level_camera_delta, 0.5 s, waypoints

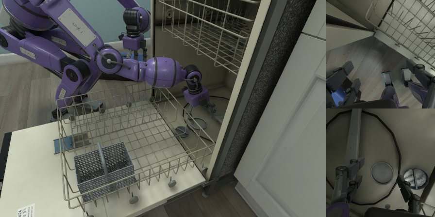R 217 619 732, 31 95 3, -86 30 -42, 95. L -133 470 960, 0 100 0, -33 0 -94, 128. Camera 855, 3 62 79, 100 -4 0

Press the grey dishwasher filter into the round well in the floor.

R482525492493501514500 L500500500500500500500
